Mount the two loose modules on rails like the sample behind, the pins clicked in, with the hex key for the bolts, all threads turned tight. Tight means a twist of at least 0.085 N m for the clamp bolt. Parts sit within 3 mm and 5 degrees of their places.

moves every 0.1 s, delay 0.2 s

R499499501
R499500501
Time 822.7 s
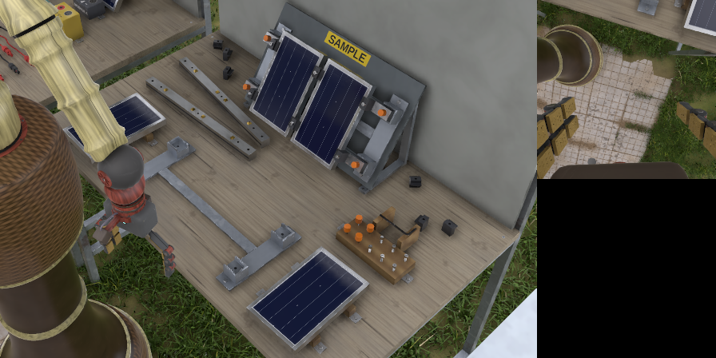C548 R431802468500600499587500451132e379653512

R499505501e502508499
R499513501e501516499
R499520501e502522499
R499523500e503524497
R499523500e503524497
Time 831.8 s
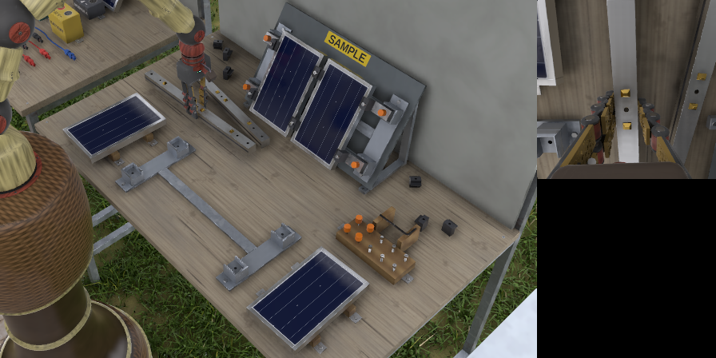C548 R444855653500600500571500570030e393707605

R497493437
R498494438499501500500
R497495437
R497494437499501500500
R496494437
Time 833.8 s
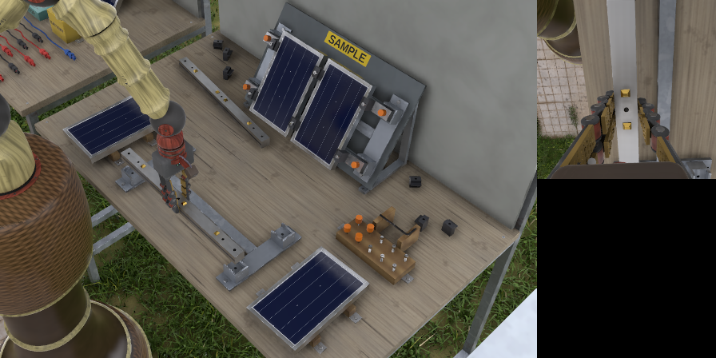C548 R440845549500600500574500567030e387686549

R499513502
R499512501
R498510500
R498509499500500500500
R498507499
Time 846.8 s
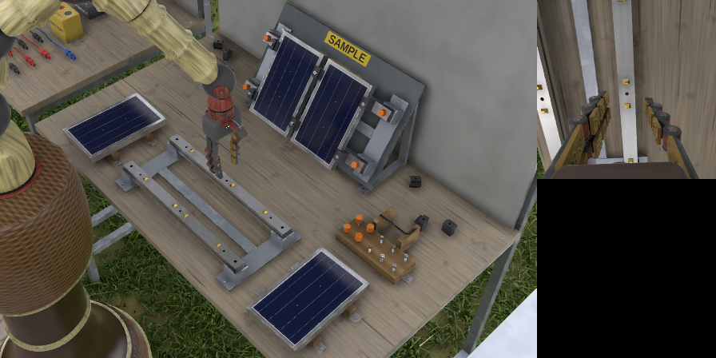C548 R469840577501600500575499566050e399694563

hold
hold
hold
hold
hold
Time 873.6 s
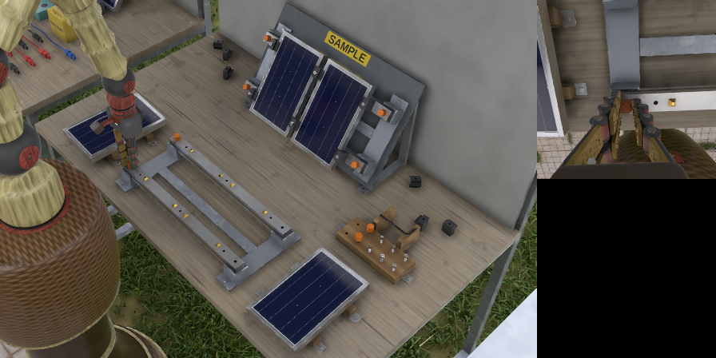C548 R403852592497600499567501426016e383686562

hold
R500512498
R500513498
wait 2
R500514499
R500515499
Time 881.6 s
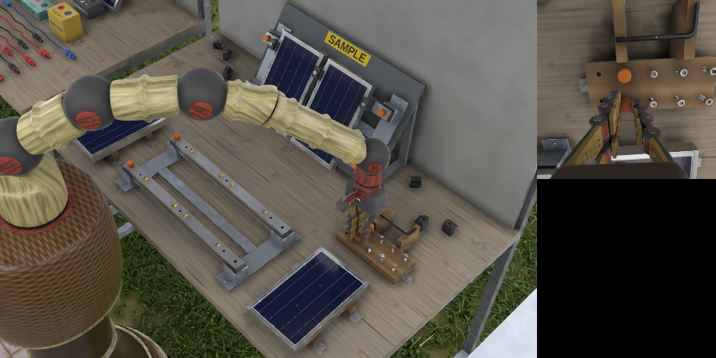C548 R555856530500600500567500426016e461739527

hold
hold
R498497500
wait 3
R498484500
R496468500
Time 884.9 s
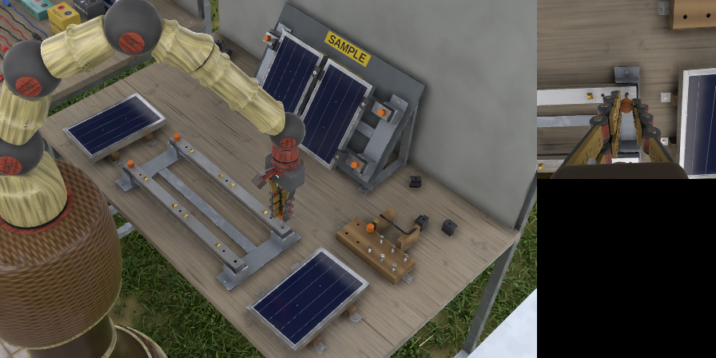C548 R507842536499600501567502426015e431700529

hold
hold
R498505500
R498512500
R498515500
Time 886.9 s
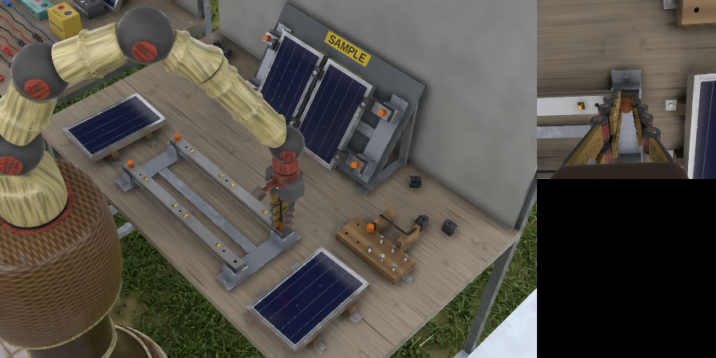C548 R507851536499600501567501426015e436705530

hold
hold
hold
hold
R500492500
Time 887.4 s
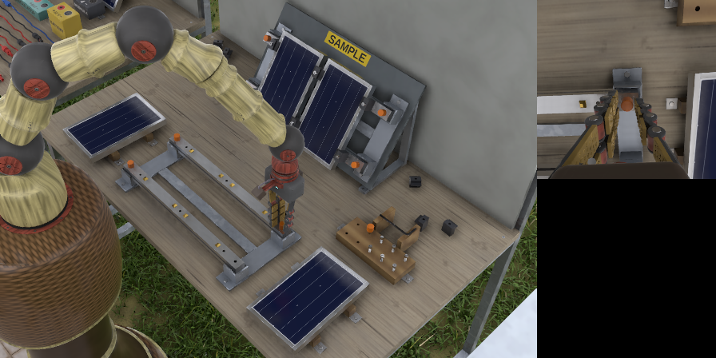C548 R506851536498600501567502426027e436705530

R501478500
R514472500500500499500
R536477501
R553489502
R563497502
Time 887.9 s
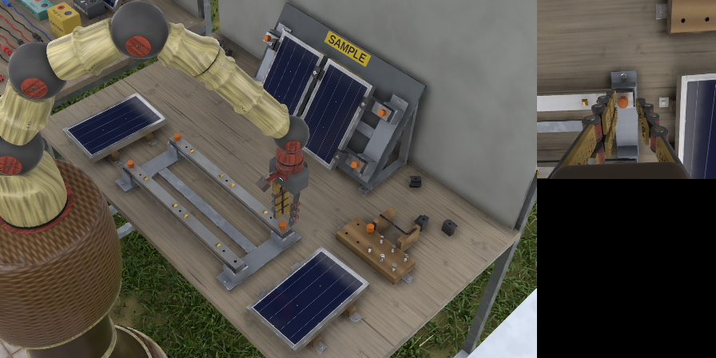C548 R511843536499600501567501426029e434702530

R564500502500500499500
R563499502
R558498501
R551500501499500498500
R545503502
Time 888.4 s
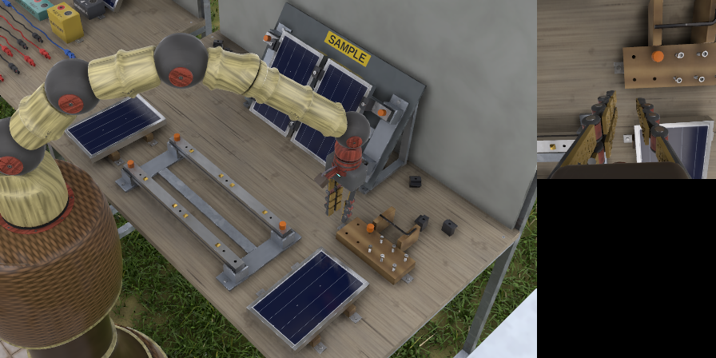C548 R546842537498600501567502426029e451721530

R531511502500500498500
R515517501
R504512500
hold
hold
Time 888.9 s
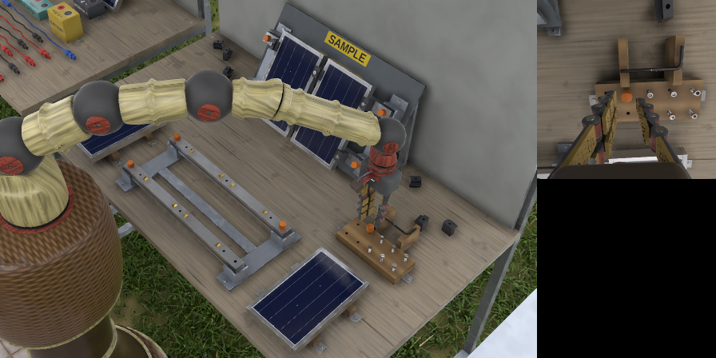C548 R563847537499600500567501426029e463744531

hold
hold
hold
R498499500
R498499500
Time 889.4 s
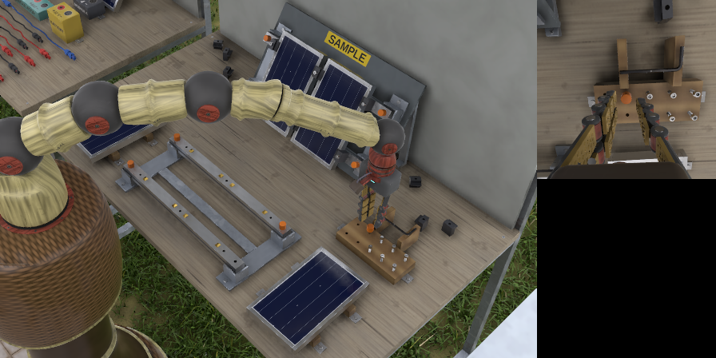C548 R563848537500600500567500426029e464744531

hold
hold
R498508501
R498517501
R497518500
R498509500
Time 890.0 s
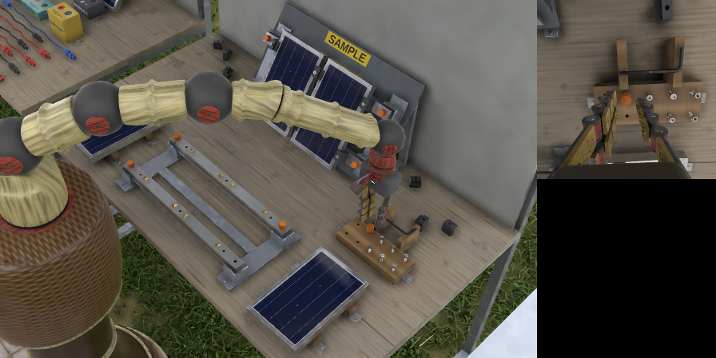C548 R564849537500600500567500426029e464746531

R497503500
hold
hold
R498498500500500499472
hold
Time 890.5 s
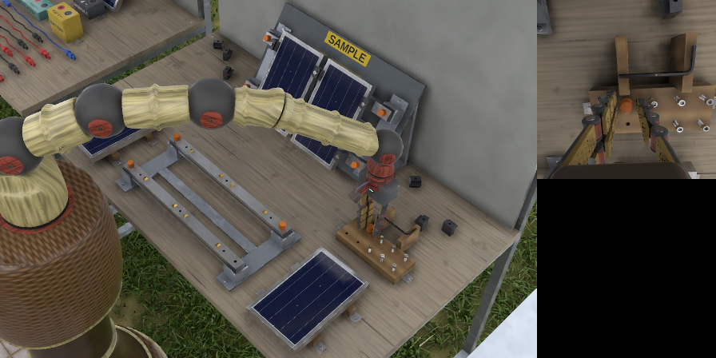C548 R563856538500600500567500426029e465749531

hold
hold
hold
hold
hold
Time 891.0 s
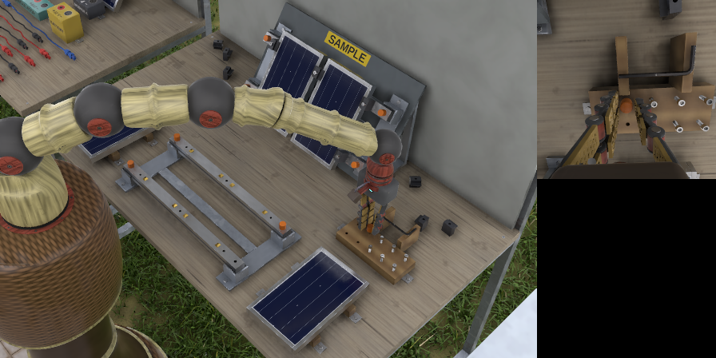C548 R563856538500600500567500426023e464748531

R499497499
hold
R499497499500501500500
hold
hold
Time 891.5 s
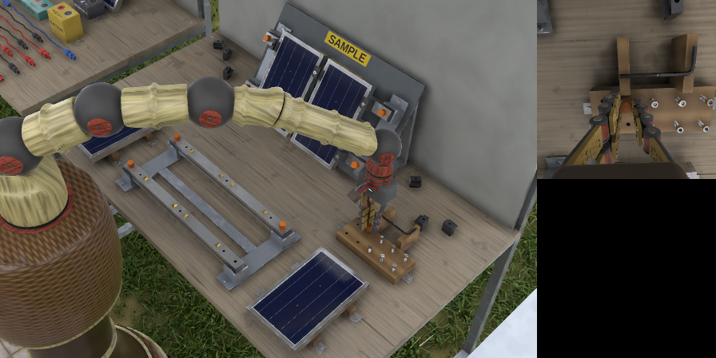C548 R563856538500600500568500426016e464748531

R499483499
R498468498
R491450496
R479447494
R465460490
R453479486
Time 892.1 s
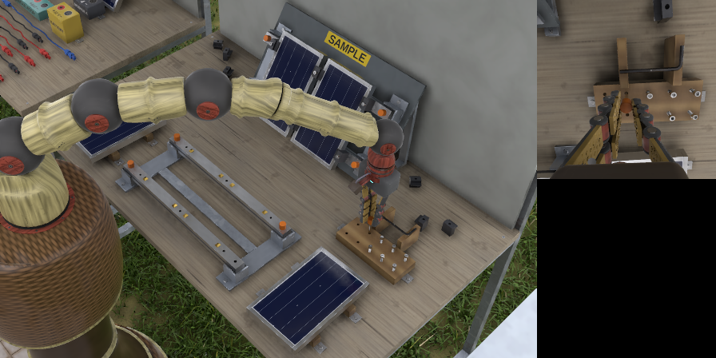C548 R562845537501600500567500425015e462740530

R446492483
R441494481
R438496481
R437496481
R437496480
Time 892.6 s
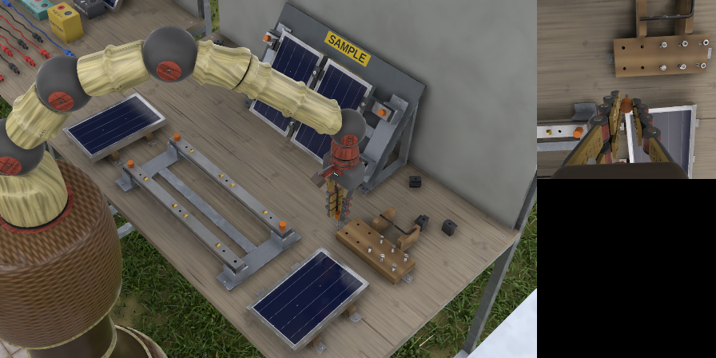C548 R538834529501600500567499425015e445712526

R437496480
R437496480
R437497480
R438497481
R440497481
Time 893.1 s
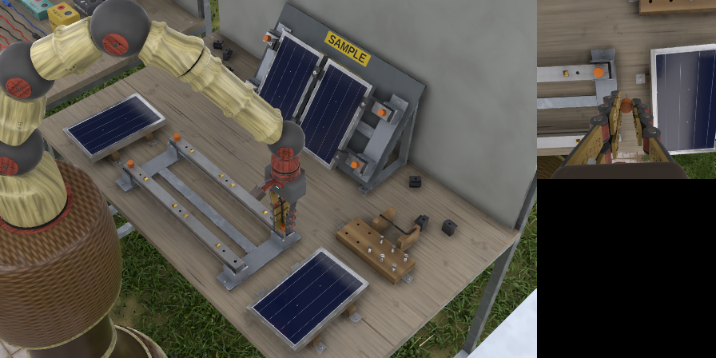C548 R504833518502600500567499425015e425694521

R452502485
R470511491
R487512496
R496506499
hold
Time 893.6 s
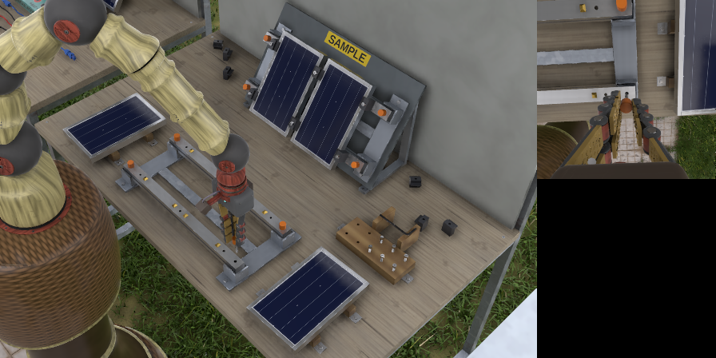C548 R477835510501600500567500426015e411686517

hold
hold
hold
R500503499500500501500
R501507498500500502500
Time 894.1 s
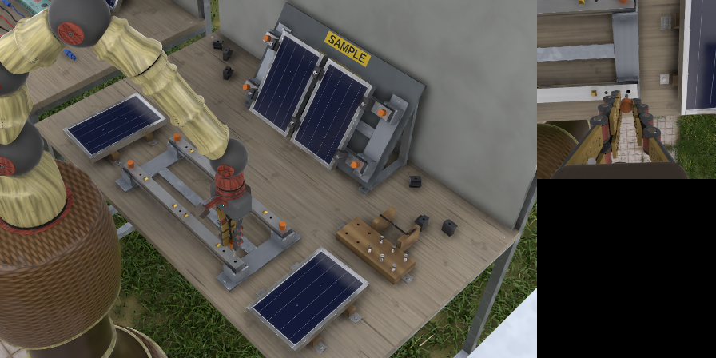C548 R477837509500600500567500426015e411686517

R501508499
R500507499501500501500
R499507500
R498507500
R498504500
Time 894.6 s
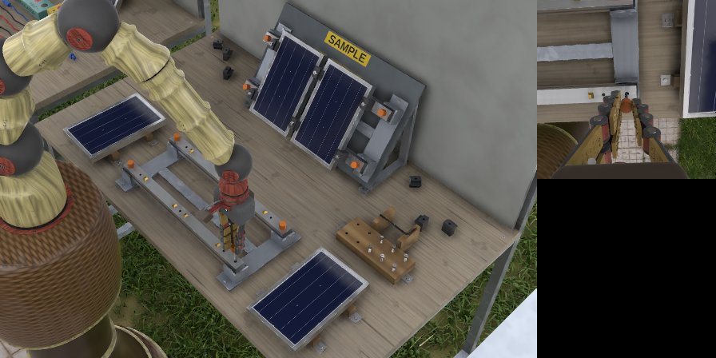C548 R478840509498600501567502426015e415689516

hold
hold
R499498500
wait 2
R498505500
R498512500
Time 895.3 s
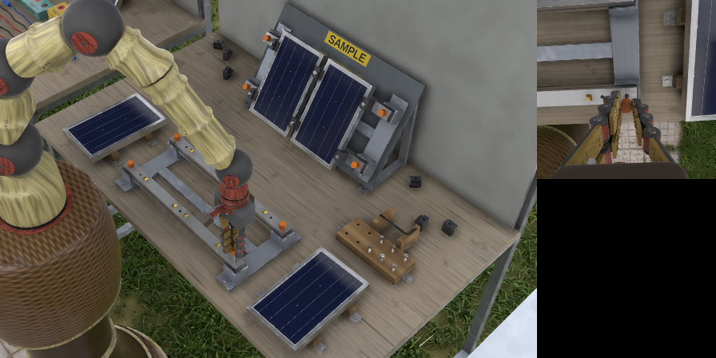C548 R478843509498600501567502426015e417691516

R498515500
R499514500
R498514500e513508499
R498516500
R498517500
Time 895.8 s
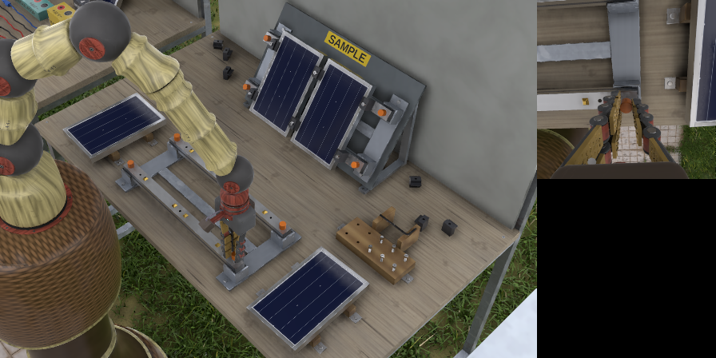C548 R478848509497600501567503426015e420693516

R498517500
hold
R498511500
hold
hold
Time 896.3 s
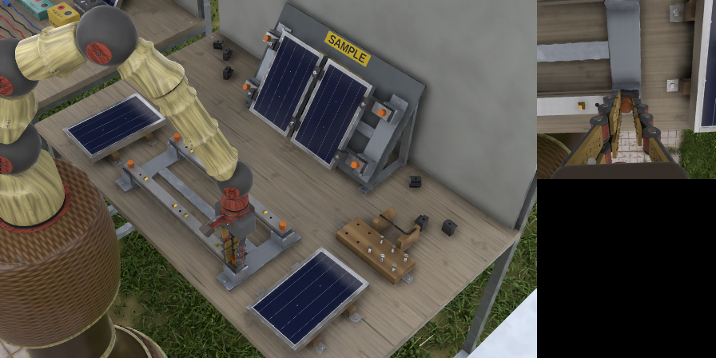C548 R478852509498600501567502426015e423696515

R498504500
R498499500
R498497500
hold
hold
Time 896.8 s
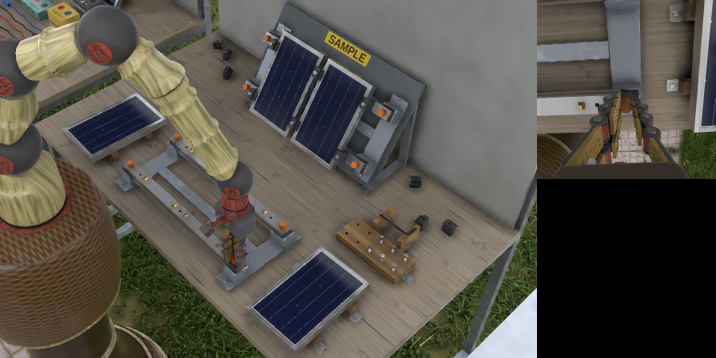C548 R478852509498600501567502426015e423695515

R498497500500500499513
hold
R498497500500500500500
hold
hold
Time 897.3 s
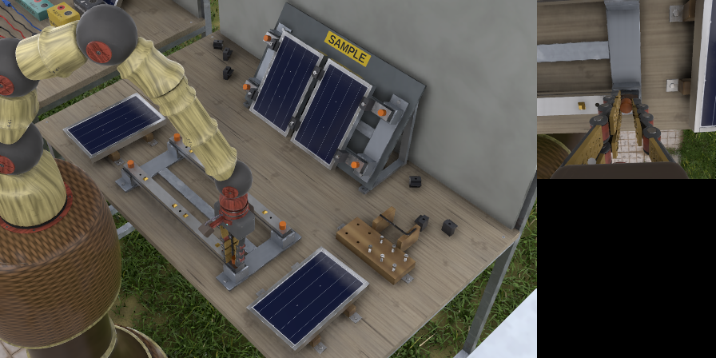C548 R478852509498600501567502426015e422695515

R499498500
hold
hold
R499494500
R498484500
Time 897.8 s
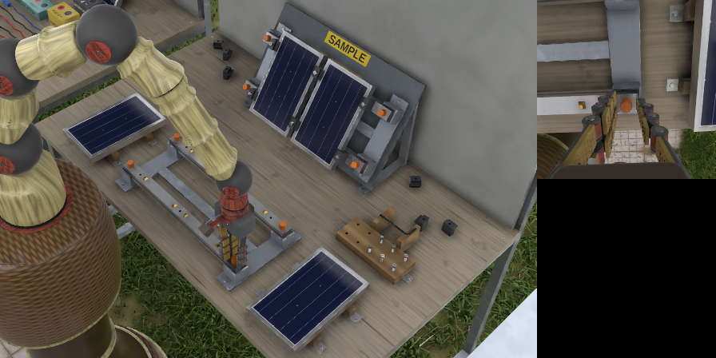C548 R478851509498600501567502426029e422695515

R498474500
R498466500
R499466500
R500473500
R500483500
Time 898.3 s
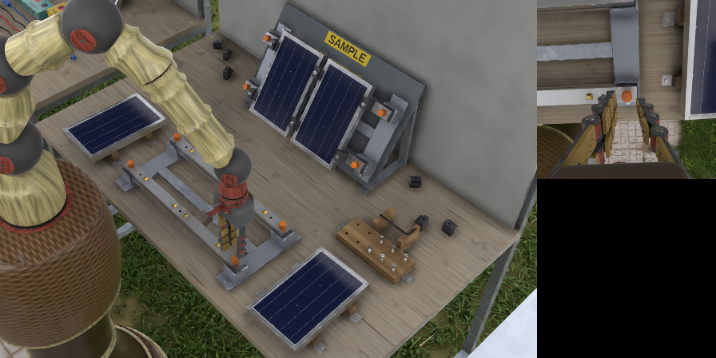C548 R477842509498600501567502426029e416689516

R499492500
hold
hold
B500503500
B500513500
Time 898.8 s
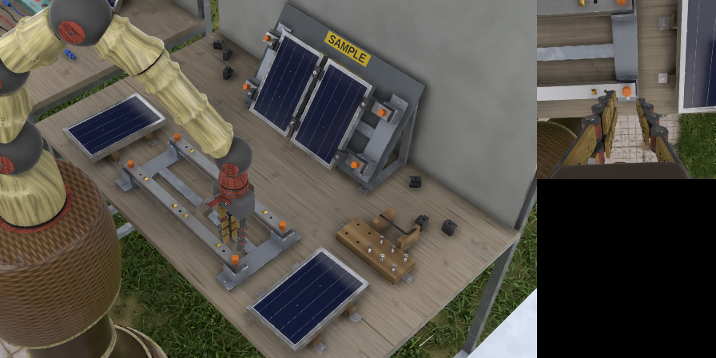C548 R478834509498600501567502426029e412685517

B500526500
B501539500
B501549500
B501557500
B501561500
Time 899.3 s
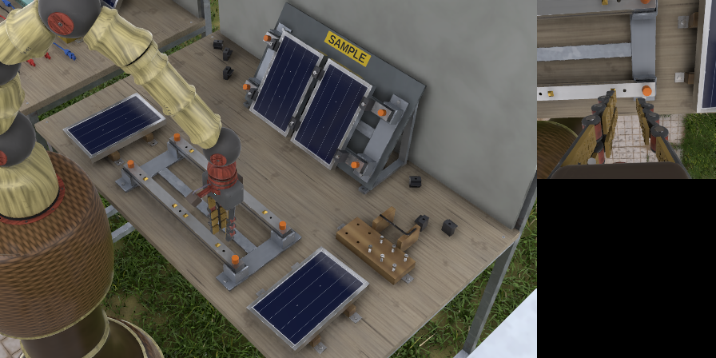C548 R469834518498600501567502426029e404685525

B501561500
B501558500
B501552501
B501543501
B500532500
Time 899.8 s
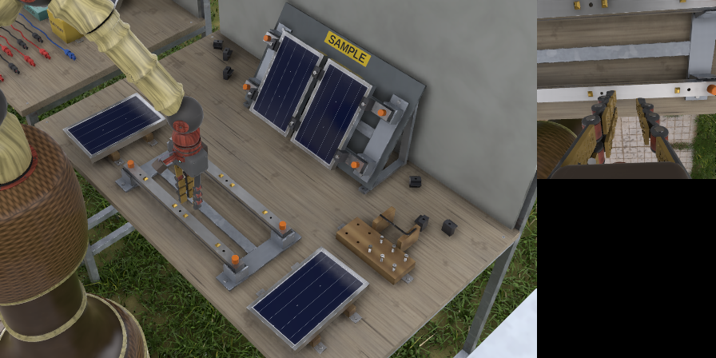C548 R448834543498600501567502426029e385685548

B500518500
hold
hold
hold
hold
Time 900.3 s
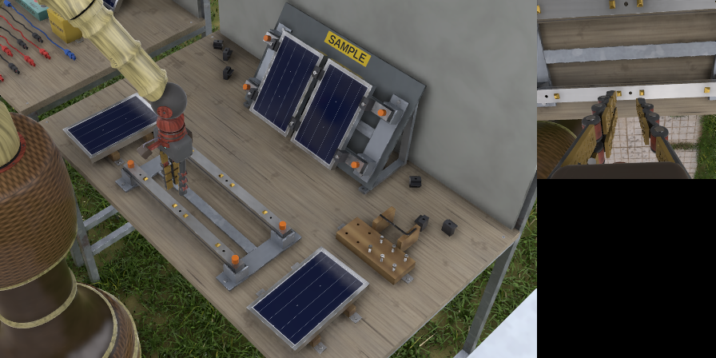C548 R440834552498600501567502426029e375686559

hold
hold
hold
hold
R491499509499500499505
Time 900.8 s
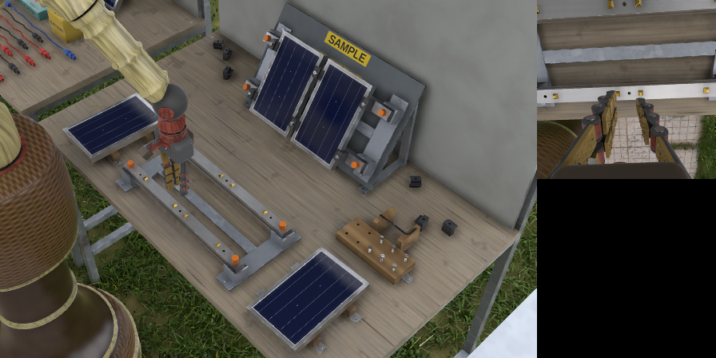C548 R441834552498600501567502426029e375685559

R481499521498500498500
R470498534496500496500
R463498543495500495500
R460499546495500496500
R460500546496500496500
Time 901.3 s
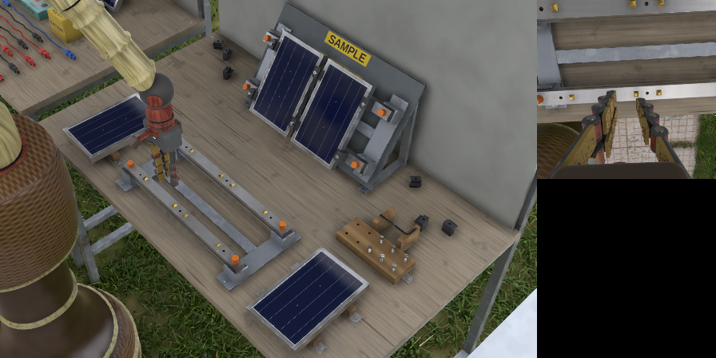C548 R432834562502600496567496426029e369683564

R460500546496500496500
R460500546496500496500
R459500546496500496500
R459500546496500496500
R460501546496500496500
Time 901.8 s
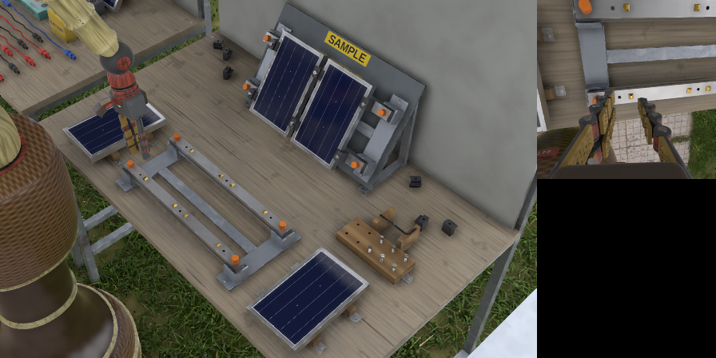C548 R410835588511598487566483427034e352679577

R461501547496500496500
R461500547496500497500
R461500546497500497500
R461501546497500497500
R461501546496500497500
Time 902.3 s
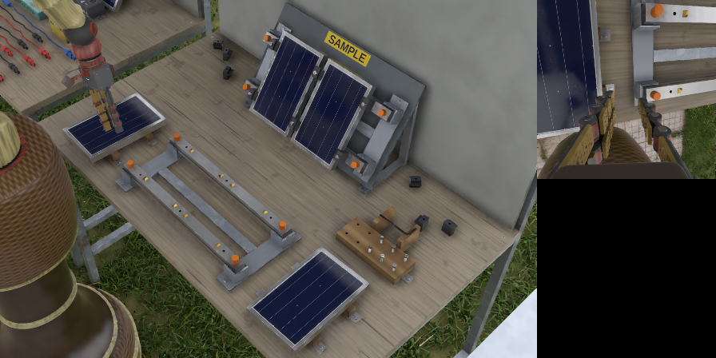C548 R389835614520595477564470429034e339681586

R462501545496500497500
R465500542496501497500
R472500533497501498500
R480500522498500499500
R490499510
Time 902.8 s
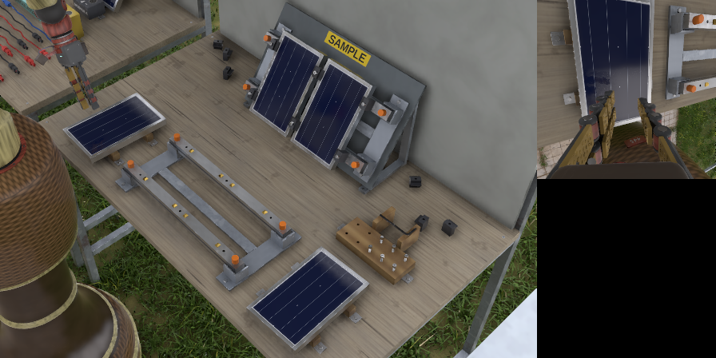C548 R368836638528591469560458432034e332686602

hold
hold
hold
hold
hold
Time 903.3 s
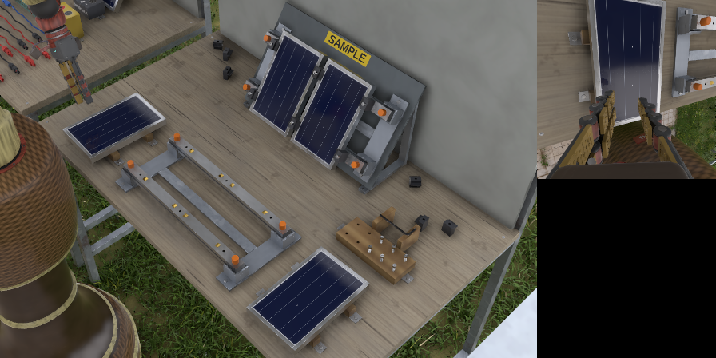C548 R365836642529590468560457433034e330688607

hold
R501498498
hold
hold
hold
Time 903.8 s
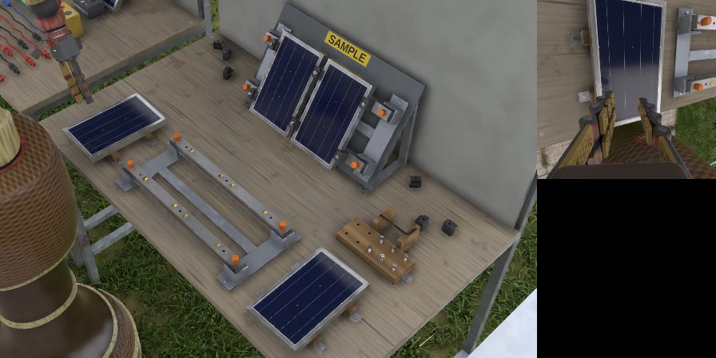C548 R365836642528591468560458433034e330687607

R499501508494500494500
R497503516487501489500
R496506522483501486500
R497507523482501485500
R497507521482500484500
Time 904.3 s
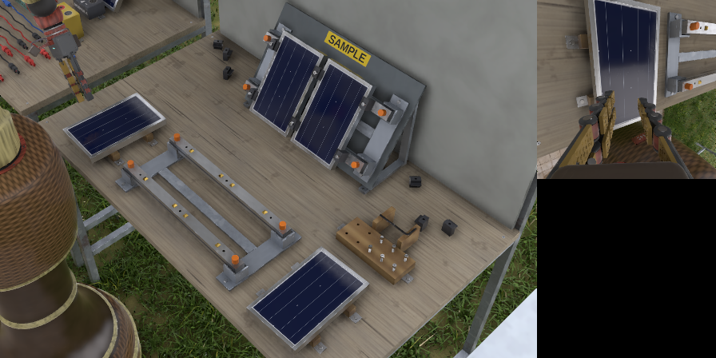C548 R364837646535585460556447437034e329692616

R497507519483500484500
R498509518483500485500
R498512518483500485500
R499515515482500484500
R499518511482500484500
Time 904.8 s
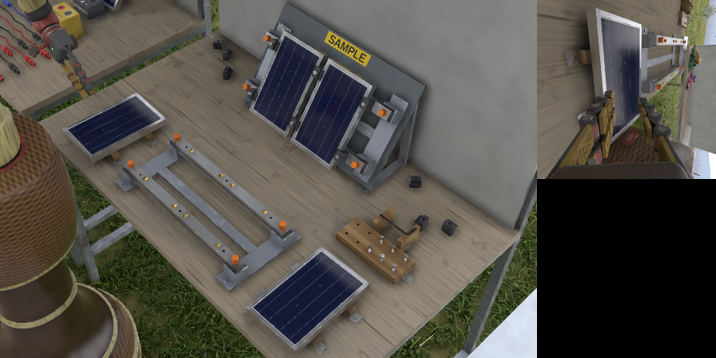C548 R362843659555550434533414462034e323717646

R501523505484500486500
R502526499487499489500
R503526496493499494500
R502522495
R502512497
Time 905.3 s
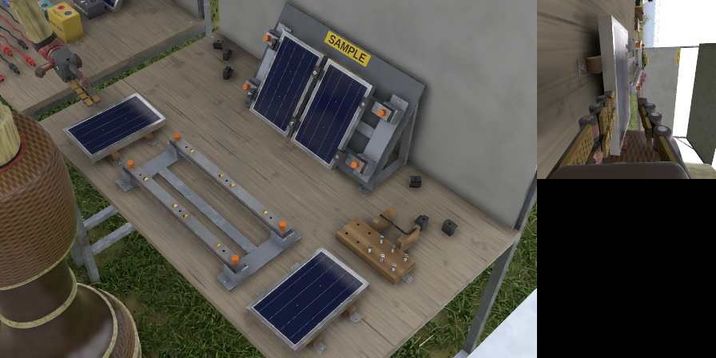C548 R362855664563515424510401489034e319751664

R501504498500500500500
R500499499
hold
hold
hold
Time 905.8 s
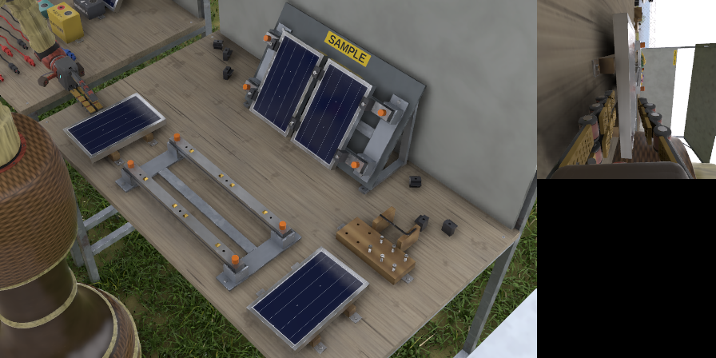C548 R363860664563513424509401490034e319759665

hold
R500498498
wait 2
R504501493
R509504487501499500500
R511505485
R510503486
R509501487
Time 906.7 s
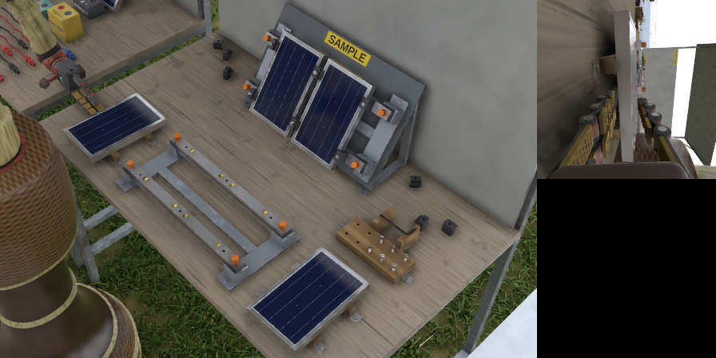C548 R364861661564514424509401489034e320759665

R508499488
R508499488
R507499489
R505498493
hold
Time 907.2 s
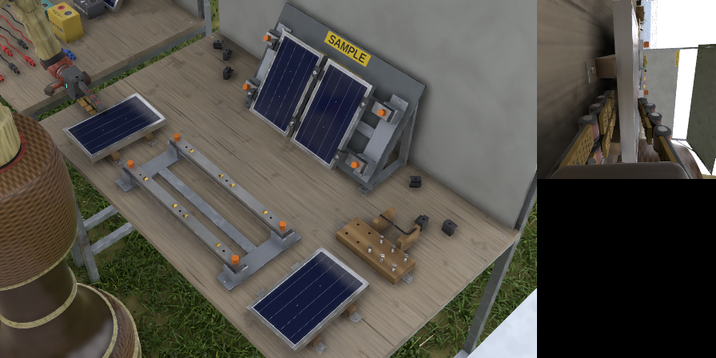C548 R369863655564514425509401489034e323758664

hold
R499499499500500500467
hold
hold
hold
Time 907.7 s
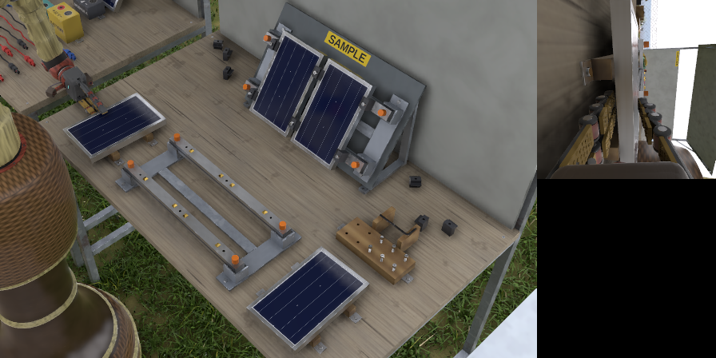C548 R371863653564514425509401489034e324757663

hold
hold
hold
hold
hold
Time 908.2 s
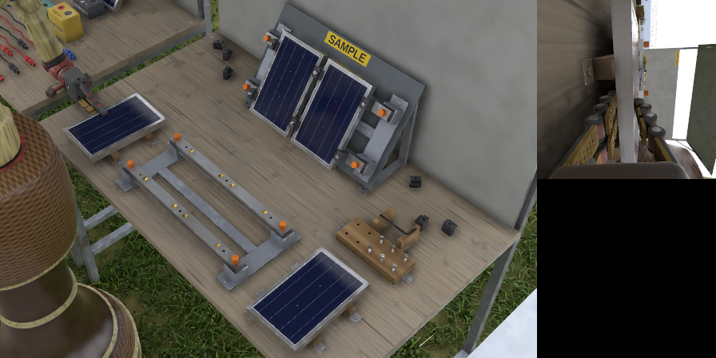C548 R371863653564514425509401489024e324757663

hold
hold
hold
R500491499497500498500
R500483499493500494500
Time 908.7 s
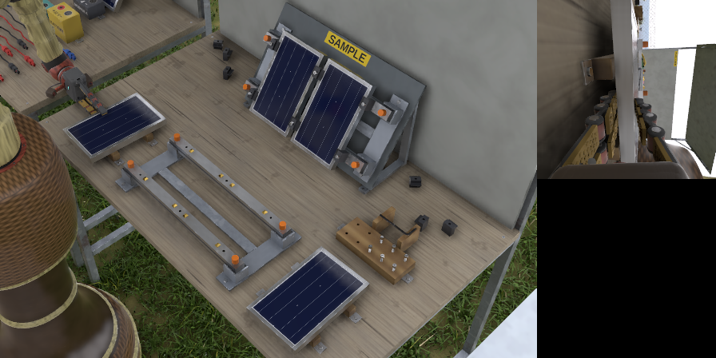C548 R371863653564513424508401490023e324758663

R501476499492499494500
R502469497493499494500
R507464489
R515465481498500498500
R525476472
